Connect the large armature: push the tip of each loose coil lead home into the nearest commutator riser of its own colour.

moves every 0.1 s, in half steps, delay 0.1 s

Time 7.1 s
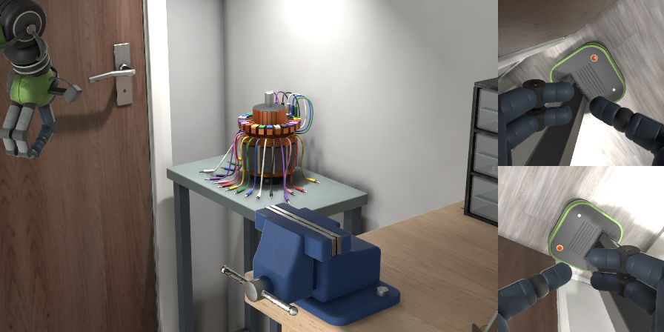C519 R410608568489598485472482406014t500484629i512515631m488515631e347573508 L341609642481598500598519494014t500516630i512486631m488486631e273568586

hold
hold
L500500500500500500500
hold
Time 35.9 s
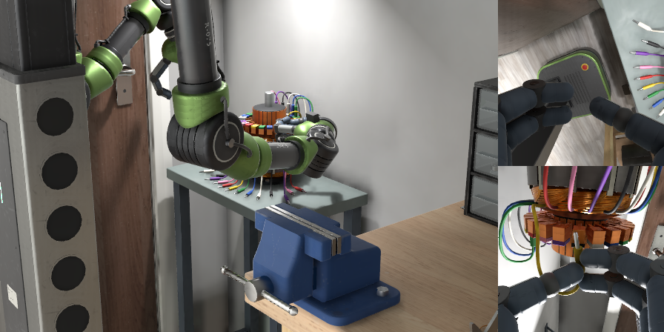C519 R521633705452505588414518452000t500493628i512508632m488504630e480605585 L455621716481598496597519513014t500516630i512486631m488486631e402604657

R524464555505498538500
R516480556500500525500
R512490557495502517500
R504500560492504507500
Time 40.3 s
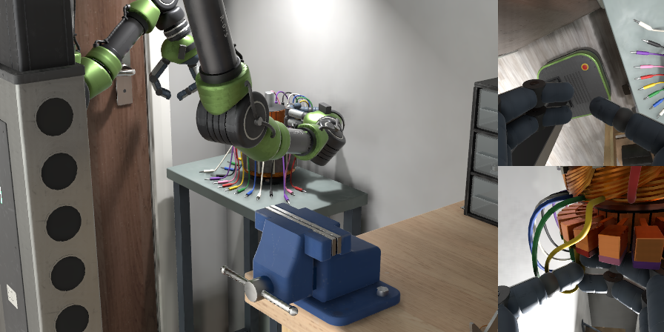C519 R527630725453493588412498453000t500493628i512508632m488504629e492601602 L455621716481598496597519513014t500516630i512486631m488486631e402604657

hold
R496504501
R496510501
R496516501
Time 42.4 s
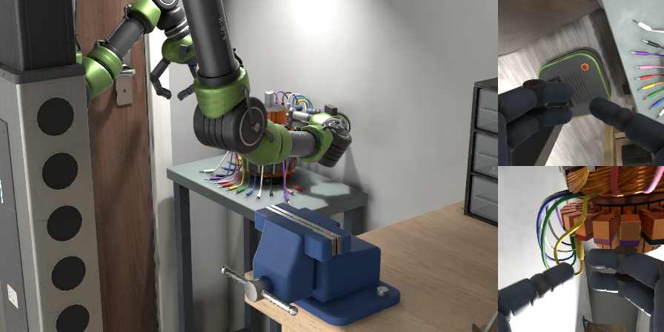C519 R530630720453494588412497453011t500486630i512513630m488514631e491602598 L455621716481598496597519513014t500516630i512486631m488486631e402604657

R499500498
R499498496
R498486482
R497472467
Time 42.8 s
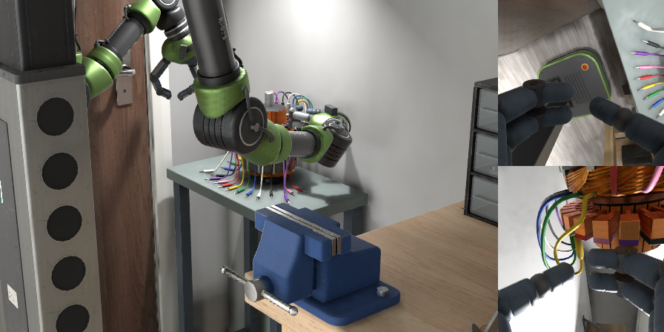C519 R530630719453494588412497453010t500486630i512513630m488513631e491602598 L455621716481598496597519513014t500516630i512486631m488486631e402604657

R497464455
R496462453
R496472465
hold
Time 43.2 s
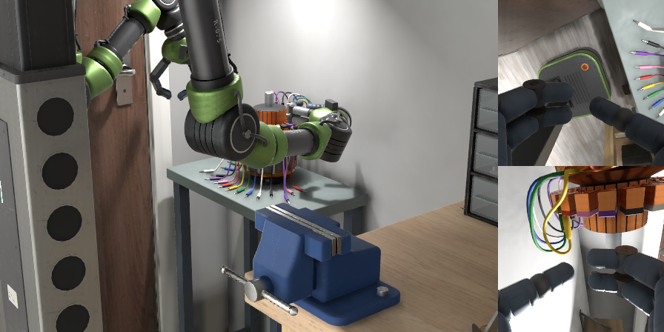C519 R530625713453495588412497453010t500486629i512513630m488513631e487604592 L455621716481598496597519513014t500516630i512486631m488486631e402604657

hold
hold
hold
Rt500493507i500506507m500507507
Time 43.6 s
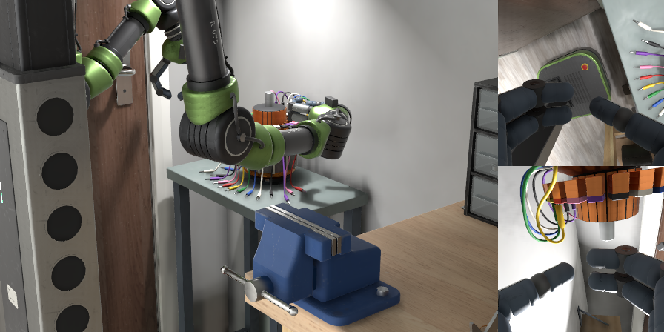C519 R529623711453494588412497453010t500486629i512513630m488513631e485604590 L455621716481598496597519513014t500516630i512486631m488486631e402604657

Rt500474516i500525516m500525516
Rt500453517i500541517m500542517
Rt500452509i500548509m500548509
Rt500467501
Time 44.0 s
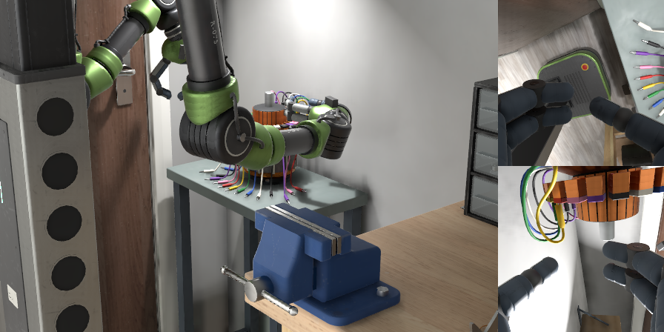C519 R529623711453494588412497453041t500470642i512528643m488528643e485604590 L455621716481598496597519513014t500516630i512486631m488486631e402604657

Rt500482497i500522497m500522497
hold
Rt500496499
Rt500503500i500496500m500497500
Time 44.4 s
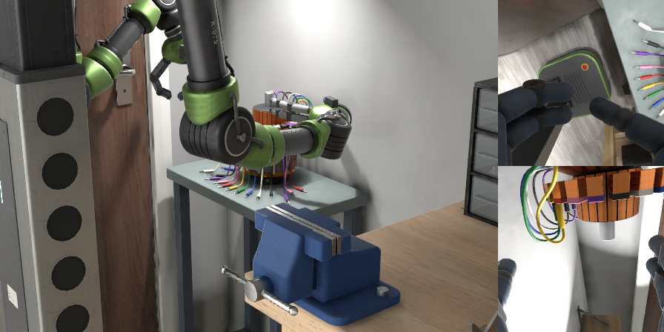C519 R529623711453494588412497453126t500428646i512570647m488571647e485604590 L455621716481598496597519513014t500516630i512486631m488486631e402604657

Rt500512500i500488500m500488500
Ri500488500
Rt500510499i500489499m500490499
Rt500510500i500489500m500490500
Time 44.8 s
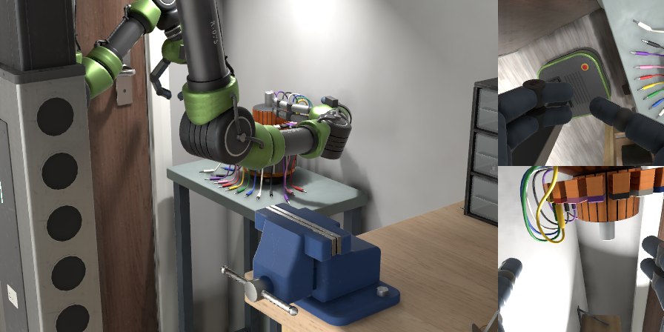C519 R529623711453494588412497453110t500436646i512562647m488563647e485604590 L455621716481598496597519513014t500516630i512486631m488486631e402604657

Rt500511500i500488500m500489500
Rt500510500i500495500m500490500
Rt500504500i500495500m500496500
Ri500499500m500500499
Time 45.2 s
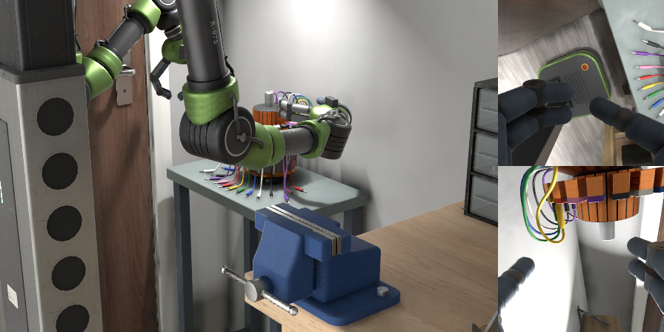C519 R529623711453494588412497453088t500446646i512551647m488553647e485604590 L455621716481598496597519513014t500516630i512486631m488486631e402604657

Rt500508500i500491500m500494500
Rt500502500i500499500m500498500
Rt500510499i500492500m500492500
Rt500503500i500496500m500496500
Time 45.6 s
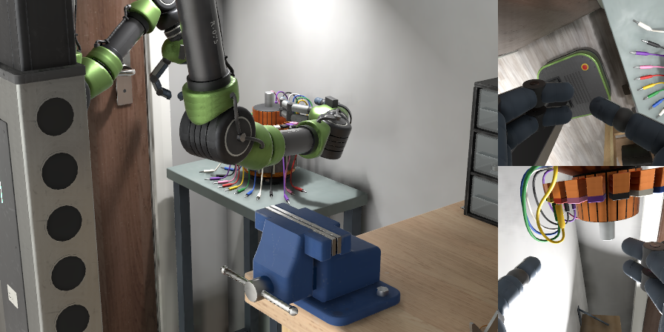C519 R529623711453494588412497453076t500453646i512545647m488547647e485604590 L455621716481598496597519513014t500516630i512486631m488486631e402604657

Rt500511500i500488500m500488500
Rt500512500i500488500m500488500
Rt500512500i500488500m500488500
Rt500512500i500488500m500488500
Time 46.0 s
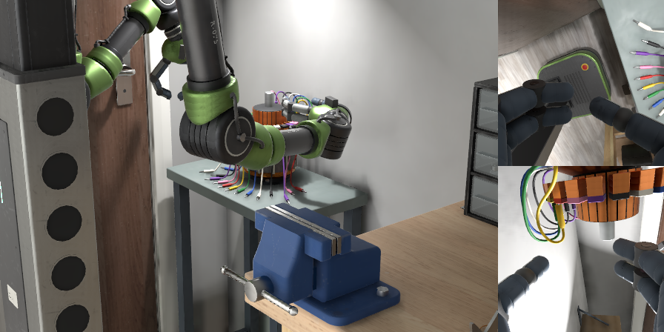C519 R529623711453494588412497453056t500463646i512536647m488537647e485604590 L455621716481598496597519513014t500516630i512486631m488486631e402604657

Rt500504499i500497499m500497499
Rt500517495i500487497m500487497
Rt500504500i500496500m500495500
hold
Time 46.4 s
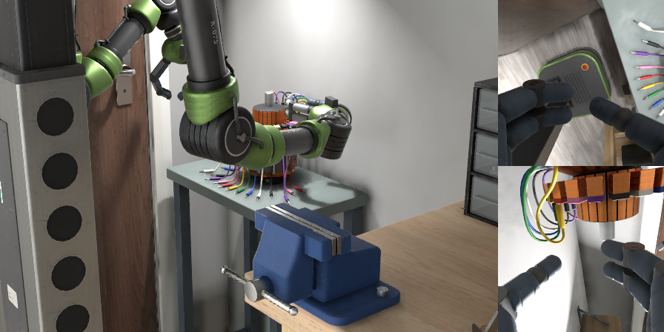C519 R529623711453494588412497453034t500475644i512525646m488527646e485604590 L455621716481598496597519513014t500516630i512486631m488486631e402604657

Rt500507499i500494499m500494499
R500500500t500520492i500484495m500484495
R503504503496500501500t500503501i500496501m500497501
R510510509493502505500t500496503i500500502m500500502
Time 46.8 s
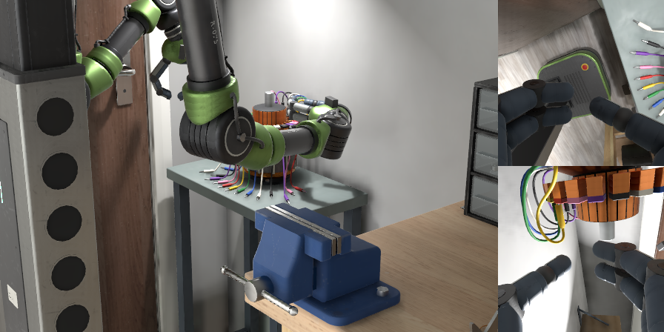C519 R529623711453494588412497453013t500486642i512516644m488517644e485604590 L455621716481598496597519513014t500516630i512486631m488486631e402604657

R511514513489502506500t500500502i500499501m500499501
R512518515488502508500t500497502i500501501m500500501
R510516516487502507500t500497501
R506514517491502505500m500502501
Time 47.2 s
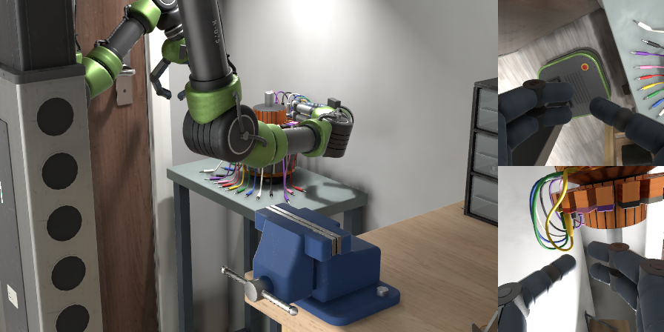C519 R531626713454497589412492454010t500487644i512514646m488515646e487604592 L455621716481598496597519513014t500516630i512486631m488486631e402604657

R498512518
R490510520496500501500i500501500
R486508522498500501500
R486508522
